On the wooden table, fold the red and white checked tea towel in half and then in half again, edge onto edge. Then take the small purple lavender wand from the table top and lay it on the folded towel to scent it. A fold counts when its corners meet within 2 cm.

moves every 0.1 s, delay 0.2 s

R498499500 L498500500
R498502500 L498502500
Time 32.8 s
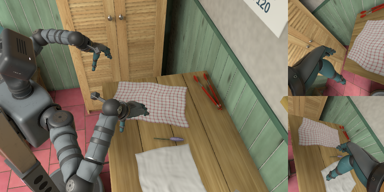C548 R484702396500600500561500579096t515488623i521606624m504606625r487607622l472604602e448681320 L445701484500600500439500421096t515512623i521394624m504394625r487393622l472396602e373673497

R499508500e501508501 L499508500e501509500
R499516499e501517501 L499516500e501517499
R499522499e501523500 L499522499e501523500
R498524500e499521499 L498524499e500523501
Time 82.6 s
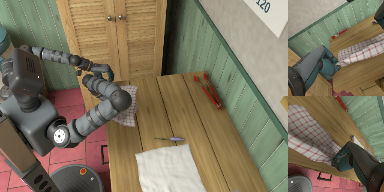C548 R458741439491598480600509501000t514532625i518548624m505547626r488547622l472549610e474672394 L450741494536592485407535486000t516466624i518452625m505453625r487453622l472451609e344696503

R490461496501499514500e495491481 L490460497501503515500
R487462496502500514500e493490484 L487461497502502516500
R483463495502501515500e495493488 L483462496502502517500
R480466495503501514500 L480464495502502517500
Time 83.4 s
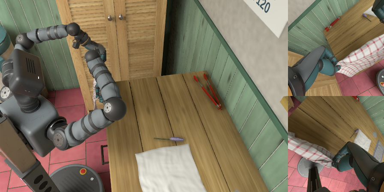C548 R445709437451586486587549502000t514532625i518548624m505547626r488547622l472549610e471666381 L437709491489599491401489493000t516466624i518452625m505453625r487453622l472451609e354675494

R485528497501500505500 L486529498501501512500m500506497e504503502
R494537498 L495538499500500507500e504509505
R499541499 L499541500500500505500e505513506
R499539499 L499539500500500505500e506514506
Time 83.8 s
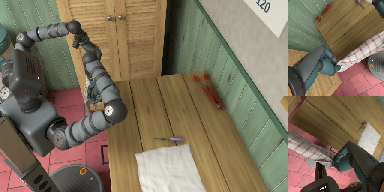C548 R438716435443581489582558503000t514532625i518548624m505547626r488547622l472549610e474669380 L430716490470595493405470494000t516466624i518452625m505453625r487453622l472451609e356676495

R499534499 L499533499500501504500e507513506
R499530498 L499528499499501503500e506511505
R499525498 L499523499500500502500
R499519499 L499518499500500502500
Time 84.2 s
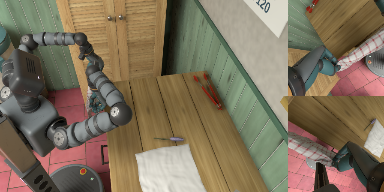C548 R438732436443581488581558503000t514532625i518548625m505547626r488547622l472549610e477674381 L429732490464593492407463494000t516466624i518452625m505453625r487453622l472451609e358681497

R499511499 L499510500
hold
hold
hold
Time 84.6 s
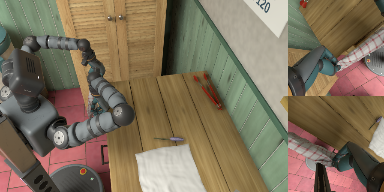C548 R438738436443581489581558503000t514532625i518548624m505547626r488547622l472549610e478676382 L429739490461592492408461495000t516466624i518452625m505453625r487453622l472451609e359683498

hold
hold
R505502500 L505502501
R512505501 L512504502
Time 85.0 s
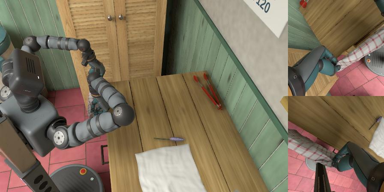C548 R438738435443581489581558503000t514532625i518548624m505547626r488547622l472549610e478676382 L429738490462592492408461495000t516466624i518452625m505453625r487453622l472451609e359683498

R519507502 L518507502500500499500
R523509502 L522508502500500498500
R525509502 L525508503501500497500
R527508503 L527508504502500496500
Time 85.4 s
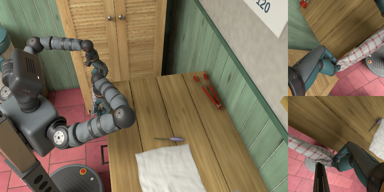C548 R444741437443581489581558503000t514532625i518548624m505547626r488547622l472549610e480680380 L436741491462592492408462495000t516466624i518452625m505453625r487453622l472451609e366685497

R529507503501500500500 L527506504502500494500
R530505503502500500500 L527505504502499492500
R530504503 L527504504503499490500e514505495
R529504503502500499500 L527503504503500490500
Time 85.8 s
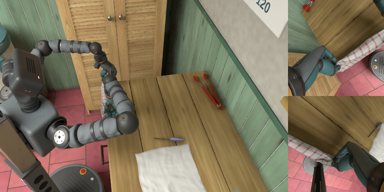C548 R457744438442581489581559503000t514532625i518548624m505547626r488547622l472549610e482685377 L449744493469595494405469494000t516466624i518452625m505453625r487453622l472451609e375689495

R529504504 L527503504503500490500
R530504504502500500500 L527503504503500490500
R530504504502500500500 L527503504503500490500
R530503503503500500500 L527503504503500490500
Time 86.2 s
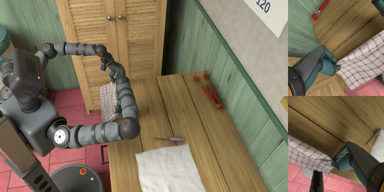C548 R470746440442581491581558505000t514532625i518548625m505547626r488547622l472549610e484688375 L462746495483599498402483492000t516466624i518452625m505453625r487453622l472451609e381692492

R528503503 L525502504503500490500
R526502503502500499500 L523502503503500490500t501480493
R523502503502500499500 L520501503502500491500
R521501502502500499500 L518501503502500492500
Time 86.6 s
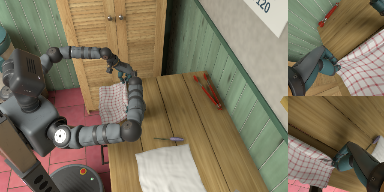C548 R483747442441581494581559506000t514532625i518548625m505547626r488547622l472549610e484691375 L475748496497600502400498492000t516466624i518452625m505453625r487453622l472451609e386696490

R518501502502500500500 L516501502502500493500
R515501501502500500500 L512501502502500494500
R511500501 L509501502501500496500
R508500501 L506500501501500497500
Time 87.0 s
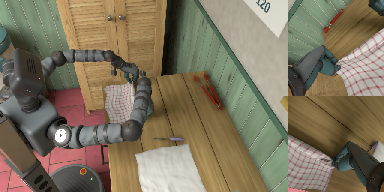C548 R493748443441581497581559508000t514532625i518548625m505547626r488547622l472549610e485692376 L484748498508600505401509492000t516466624i518452625m505453625r487453622l472451609e390700488

R504500500 L503500500
hold
L497499500500500499500
hold
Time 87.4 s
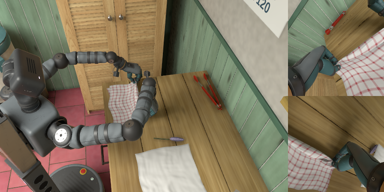C548 R496749444442581497581558509000t514532625i518548625m505547626r488547622l472549610e485692377 L488749498512599506401512492000t516466624i518452625m505453625r487453622l472451609e392701486

hold
R501503500 L500503500
R503506500e500500504 L502506500t500484494i502510496m500502498r500497500l499497500
R503508500e500500504 L502508500t499496498i503497500m499491500r500489501l498489501
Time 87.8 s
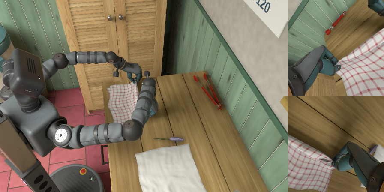C548 R496749444442581497581558509000t514532625i518548625m505547626r488547622l472549610e485692377 L488749498513599506401513492000t516466624i518452625m505453625r487453622l472451609e392701486

R503507500 L501507501t499507501i502482501m499484501r500481500l499482501
L501502507501500497500t498511501i501482501m499480501r500485500l501482500e505512498
L501496514501499495500t498513501i501483500m500485500r501492499e502515500
L501490521501498493500t499506500r500493500l501493499e501509499
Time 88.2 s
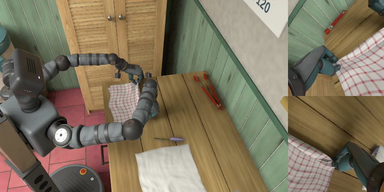C548 R498752444442581497581558508000t514532625i518548625m505547626r488547622l472549610e485693378 L490752499513599506401514492012t516468624i520442626m504441625r487439622l471437610e393705485

L499484523501496492500m500498500
L490477512502492496500i500499500
L478475498502488501500
L466485489501486504500
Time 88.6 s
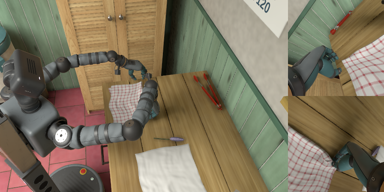C548 R498752444442581497581558508000t514532625i518548625m505547626r488547622l472549610e485693378 L491747509522597509404523487032t515477624i521430625m504430625r487430622l472427609e390704488

L459497485500484506500
L456503484500483507500
R499500500 L457503484500483507500
L460503485499485507500
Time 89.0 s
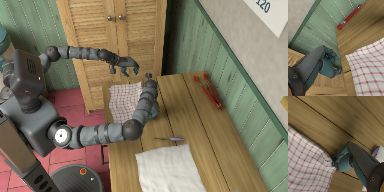C548 R498752444442581497581558508000t514532625i518548625m505547626r488547622l472549610e485693378 L476742504513598515407517467032t515477624i521430625m504430626r487430622l472427609e378689493

L463503487498486507500
L468503489498487506500
L472502490498489505500
L477502491499492505500
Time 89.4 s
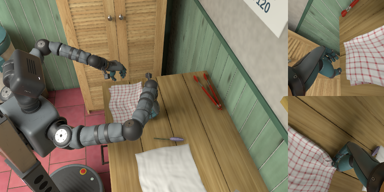C548 R498752444442581497581558508000t514532625i518548625m505547626r488547622l472549610e485693378 L459743499501599516416509447032t515477624i521430625m504430626r487430622l472427609e372683493

L482501493499494504500
L489501496499496502500
hold
hold
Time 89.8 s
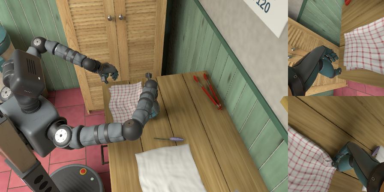C548 R498752444442581497581558508000t514532625i518548625m505547626r488547622l472549610e485693378 L450744496494599514423504437032t515477624i521430625m504430626r487430622l472427609e370681493

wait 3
L499500499
hold
hold
L501509499500501500500t500499500i500502500m500502500r500502500l500502500
L504518498501502499500t500497500
